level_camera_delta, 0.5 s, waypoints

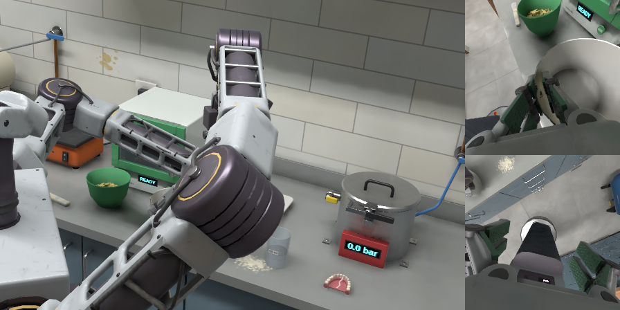R 33 527 1067, 0 100 0, 35 0 -94, 112. L -119 848 1457, -53 75 40, 60 -1 80, 11. Camera 929, 3 42 91, 100 -8 0

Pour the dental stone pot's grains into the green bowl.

R501501501 L501500500500500500490
